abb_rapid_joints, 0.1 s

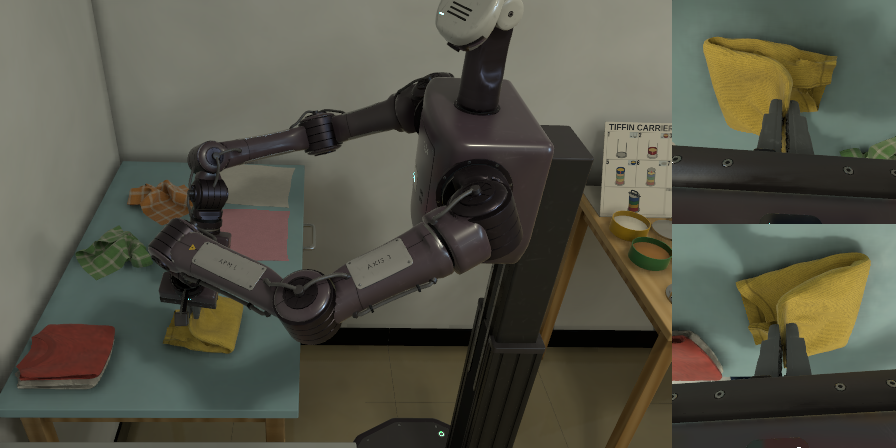R joints 60 23 -59 66 -76 -20 31, 589 -64 962, 11 33 -94, -99 6 -10, 4. L joints 66 19 -70 62 -73 -11 29, 589 31 961, 7 -35 -94, 99 -6 10, 4. Torso joints 846. Base. Camera 343 997 1868, -4 -82 -57, -100 2 4
T_ROB_R: MoveAbsJ [59.7,22.7,-59.0,66.0,-76.3,-19.8,31.0], vmax, fine, tool0;
T_ROB_R: g_MoveTo 4.0;
T_ROB_L: MoveAbsJ [66.2,19.2,-70.0,62.1,-72.8,-11.4,29.0], vmax, fine, tool0;
T_ROB_L: g_MoveTo 3.8;
Set_torso [846.5];
Set_base [0.0,0.0,0.0];

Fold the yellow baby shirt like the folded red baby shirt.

T_ROB_R: MoveAbsJ [61.6,19.1,-60.0,56.8,-76.5,-17.5,27.5], vmax, fine, tool0;
T_ROB_R: g_MoveTo 0.0;
T_ROB_L: MoveAbsJ [68.1,14.0,-71.4,50.4,-73.4,-7.6,24.5], vmax, fine, tool0;
T_ROB_L: g_MoveTo 0.0;
Set_base [0.1,-0.1,0.0];
